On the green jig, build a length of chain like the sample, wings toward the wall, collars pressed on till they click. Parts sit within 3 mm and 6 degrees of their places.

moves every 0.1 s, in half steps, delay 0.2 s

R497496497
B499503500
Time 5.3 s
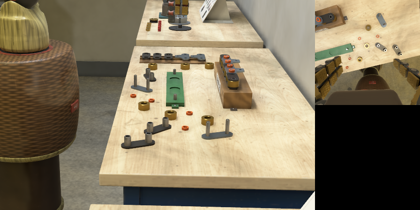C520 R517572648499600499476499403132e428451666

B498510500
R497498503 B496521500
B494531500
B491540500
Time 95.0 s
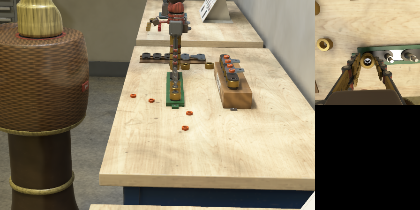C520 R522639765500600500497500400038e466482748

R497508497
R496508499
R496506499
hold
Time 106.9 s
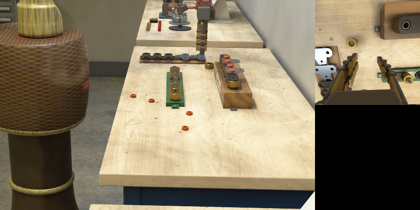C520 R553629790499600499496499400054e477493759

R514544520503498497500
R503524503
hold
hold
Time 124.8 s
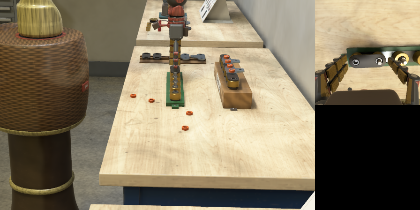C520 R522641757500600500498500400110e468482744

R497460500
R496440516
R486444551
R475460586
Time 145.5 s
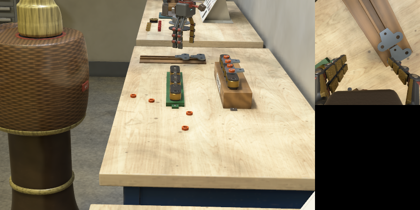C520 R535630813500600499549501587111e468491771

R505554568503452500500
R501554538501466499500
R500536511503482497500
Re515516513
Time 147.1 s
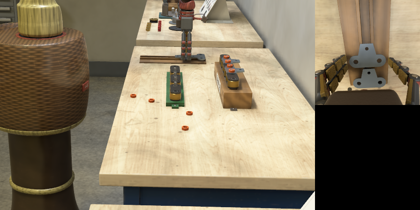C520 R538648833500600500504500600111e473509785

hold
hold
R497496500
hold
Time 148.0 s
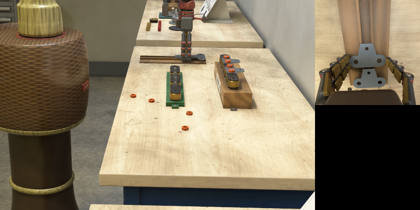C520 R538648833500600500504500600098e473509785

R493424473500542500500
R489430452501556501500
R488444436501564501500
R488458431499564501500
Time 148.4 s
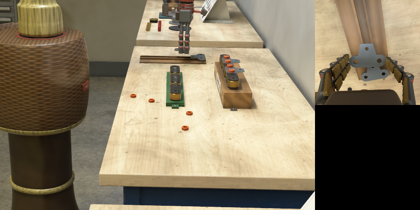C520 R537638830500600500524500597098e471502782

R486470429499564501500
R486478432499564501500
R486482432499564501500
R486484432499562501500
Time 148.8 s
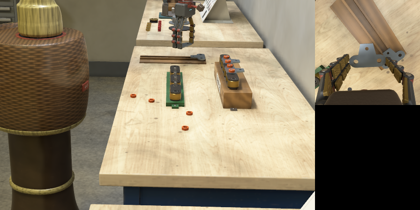C520 R534630816500600501564499577098e468492774

R486486432500562500500
R486490432500564500500
R486490432499564501500
R488492433499564501500
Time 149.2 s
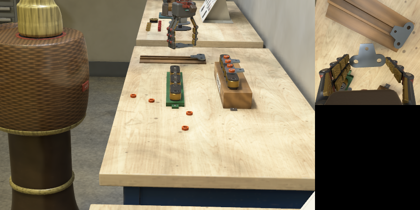C520 R532629803501600501591499541098e466486766

R486494435499564501500
R486496435499564501500
R486494435500564500500
R486494435500564500500
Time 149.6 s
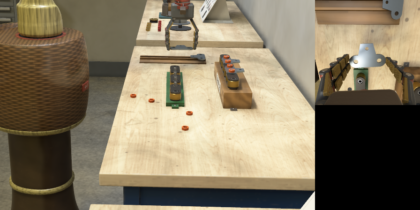C520 R530628790500600500600500497098e464482760

R486494432500564500500
R488496433500562500500
R486496432499562501500
R486496432499564501500
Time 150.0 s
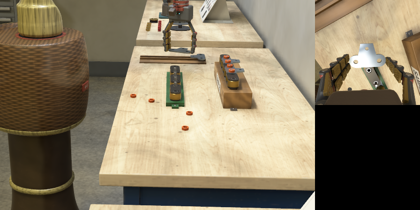C520 R527628777501600500588500453098e463478753

R486494429500564500500
R485496428500564500500
R485496425500564500500
R485500425499564501500
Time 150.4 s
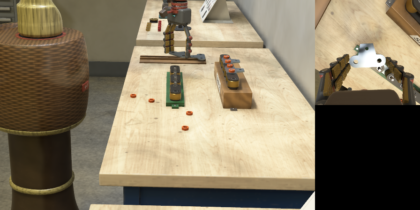C520 R525628763500600500559500420098e462476746

R485504422500562500500
R484510424499560501500
R486524438500550500500
R492532460500536500500
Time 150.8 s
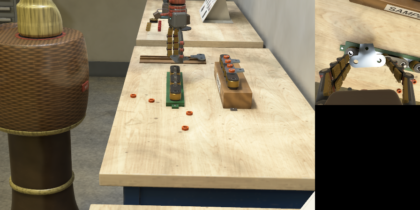C520 R522629748500600501519501402098e461474738

R493526482497518500500
R497508494499506499500
hold
hold
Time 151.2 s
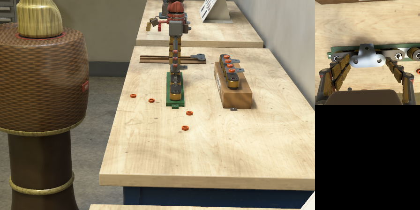C520 R521635741500600500497500400098e464477734

hold
hold
hold
R499498499500502500500
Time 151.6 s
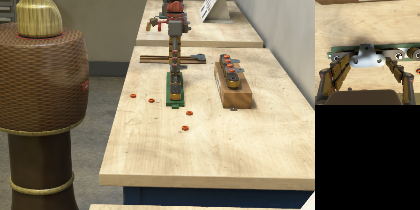C520 R521634741500600500497500400098e463477734

R499502499
R500506497
R500508497
R499508499
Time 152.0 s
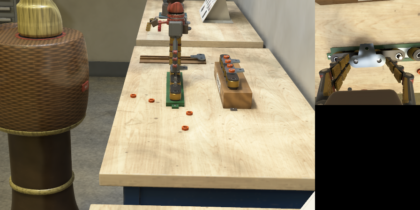C520 R521635741500600500496500400098e464477734

R497508500
R497510497
R497508497
R497506497
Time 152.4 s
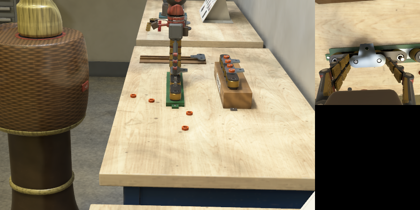C520 R521638741500600500496500400098e465479734

R497504497
hold
hold
R499496499
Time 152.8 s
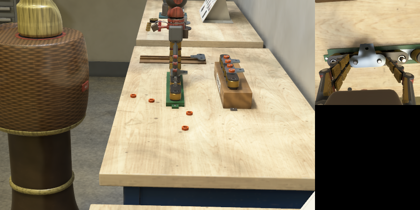C520 R521639741500600500496500400098e467480734

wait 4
R499496499500500500500
hold
hold
R496496499501500499510
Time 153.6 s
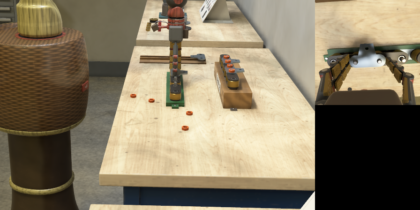C520 R521639741500600500496500400098e467480735

hold
hold
hold
R499496499
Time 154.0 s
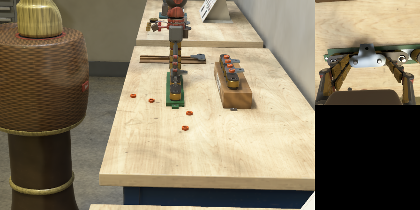C520 R521639741500600500496500400099e467480734

hold
R499496499500500500503
R499476501500496500500
R500450506500490500500
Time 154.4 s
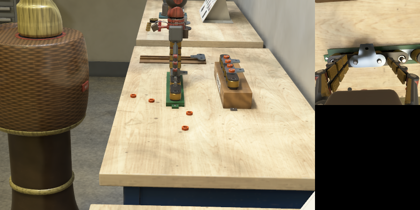C520 R521639741500600500496500400109e467480734

R510442530500470500500
R517456557500450500500
R525476577500438500500
R528488579500436500500
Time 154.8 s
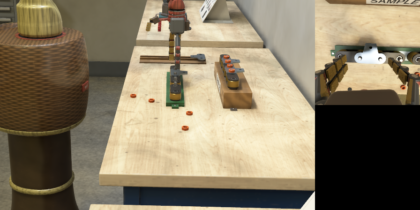C520 R522631745500600500510500400111e463476735

R526494575500434500500
R525494571501434499500
R521494567501436499500
R521496567501436499500
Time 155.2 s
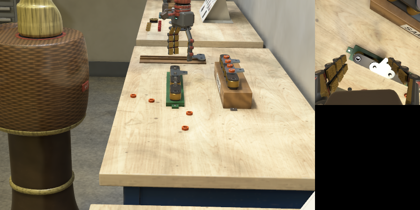C520 R529629760500600499553499415111e464478743

R521496567501436499500
R521498567501436499500
R522496565501436499500
R519496562500436500500
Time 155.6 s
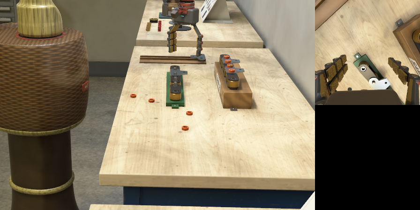C520 R534629774500600499585500447111e467481750

R521496561501436499500
R519496562501436499500
R519496562501436499500
R521496564501434499500
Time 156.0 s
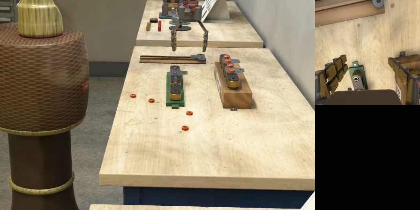C520 R538629787500600499599500490111e469485757

R521498564501434499500
R521498564501436499500
R521500564501436499500
R522500565501436499500
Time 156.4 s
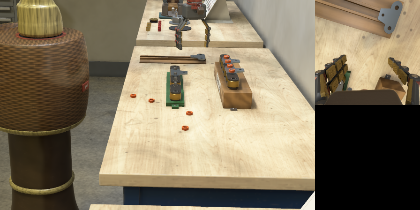C520 R543630800500600500594500535111e471490764

R522504565501436499500
R521506567501436499500
R522508568501436499500
R521514569501434499500
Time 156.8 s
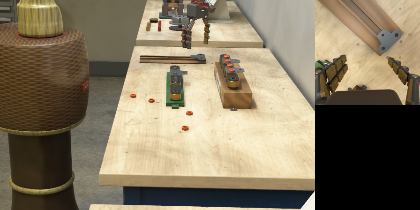C520 R548631814500600500569500573111e474497771

R522524568501434499500
R521536567501436499500
R517546551501446499500
R508550531501458499500
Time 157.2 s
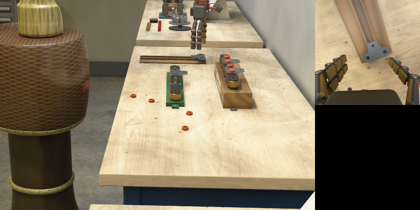C520 R553635828499600499529501596111e478507778

R501536510503474497500
hold
hold
hold
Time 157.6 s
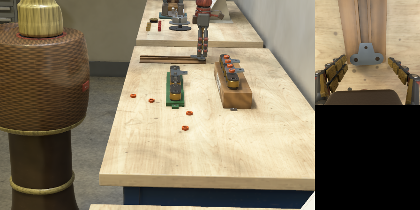C520 R556644834500600500503500600111e481518784

hold
R500508497
R499514496
R497516494
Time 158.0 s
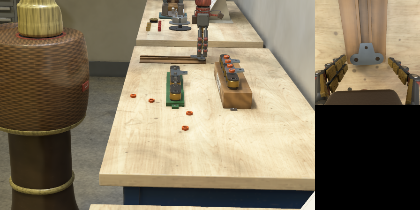C520 R555644834500600500503500600111e481518783

R497510497500500500477
R497504497
hold
hold
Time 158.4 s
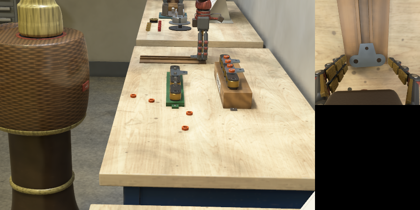C520 R556648833500600500503500600111e481520784

hold
hold
hold
hold
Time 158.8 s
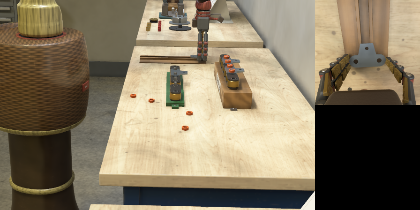C520 R556648833500600500503500600098e482520784

hold
hold
R497492497500502500500
R494468494500510500500
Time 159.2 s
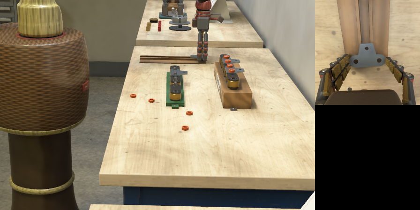C520 R556648833500600500503500600098e482520784

R493438487500520500500
R488416462501538499500
R479416431500554500500
R474432408499564501500
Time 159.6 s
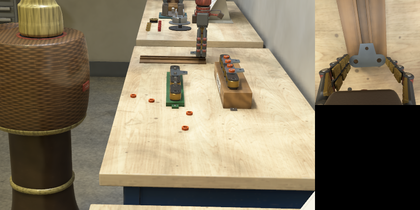C520 R555641832500600500513500599098e480516782

R472450404500566503500
R472470404500566503500
R472478404499566501500
R471484405497566503500
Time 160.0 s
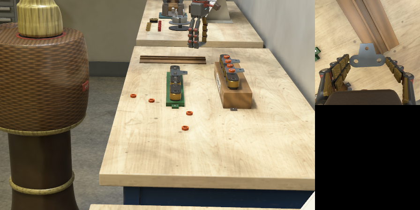C520 R550629814501600501554499584098e475499772

R472486406499564501500
R472490409499564501500
R475490409499566501500
R474492411499566501500
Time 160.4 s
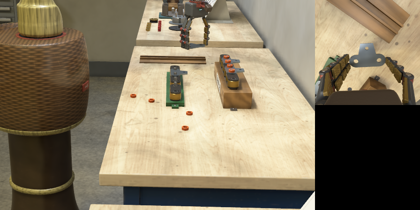C520 R545627796501600501586499552098e472489762

R474494411500564503500
R474494411499564501500
R474496411499564501500
R474494414500564500500
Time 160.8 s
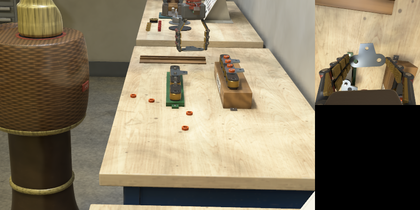C520 R540626778500600501600500508098e469483753

R472496412500566500500
R474494411499566501500
R472496409499564501500
R474496411499564501500
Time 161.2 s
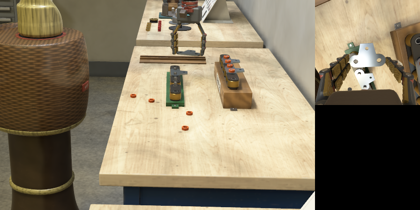C520 R535626761501600501593500463098e466479744

R472496409500564500500
R472494406500566500500
R471496402499566501500
R471498399499564501500
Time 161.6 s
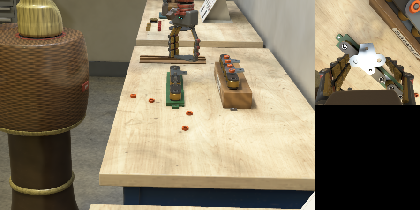C520 R530626743501600501567500426098e463476735

R471500397499564501500
R470506395500564500500
R470516398499560501500
R475532423499546501500
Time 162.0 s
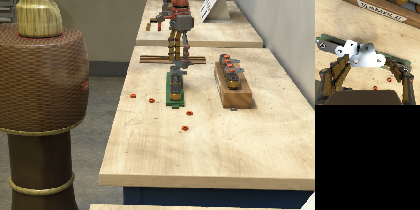C520 R524627723500600501527501404098e460474725

R486538455497530500500
R493528484497514500500
R499508499499504499500
R499496501
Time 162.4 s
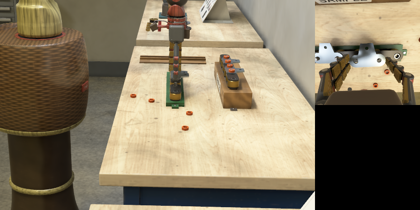C520 R520634709500600500497500400098e462476717

hold
hold
hold
hold
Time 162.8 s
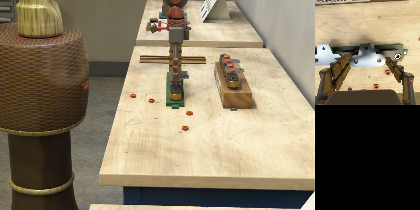C520 R520634709500600500497500400098e462477717

R497500500500502500500
R497504500
R497508500500502500500
R497508500
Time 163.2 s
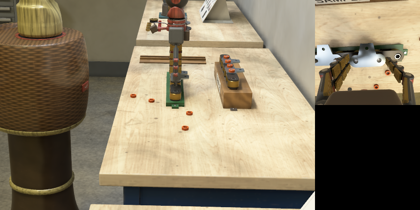C520 R520635709500600500496500400098e463477717

R497508500
R496508499
R497508497
R497508497
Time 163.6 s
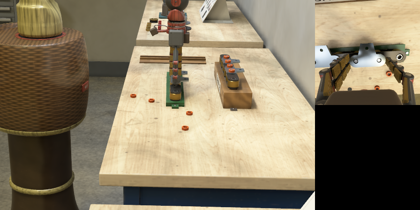C520 R520637710500600500496500400098e464479717

R499508499
hold
R499500499
hold
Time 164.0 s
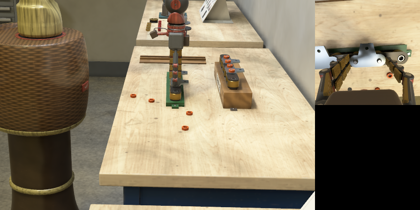C520 R520639710500600500496500400098e465480717

hold
R496498499501500499510
hold
hold
hold
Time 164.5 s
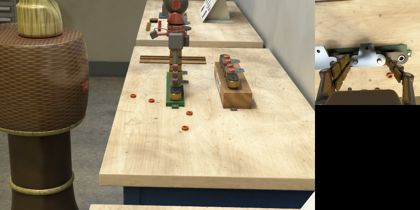C520 R520639710500600500496500400098e466480717

R499498499
hold
R499490499500500500460
R494468497500500500460
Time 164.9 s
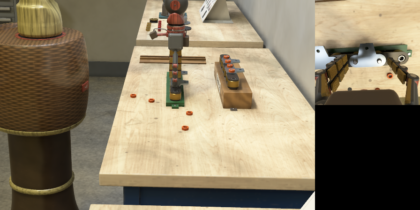C520 R520640710500600500496500400108e466480717

R487446490500500500460
R463442466
R437460442500500500460
R418484426500500500460
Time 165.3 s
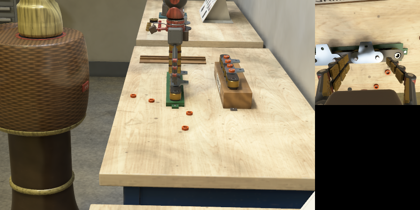C520 R519633708500600500496500400099e462477717

R417506425499498501460
R428536433499498501460
R447560449499498501467
R466568472
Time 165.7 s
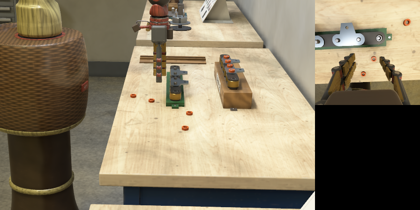C520 R503631695501600500497500400064e453471710

R485556487
R494530497
hold
hold
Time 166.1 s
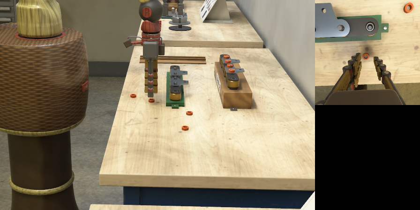C520 R498644689500600500497500400035e457478704

hold
R499500501
R501510504
R503518509
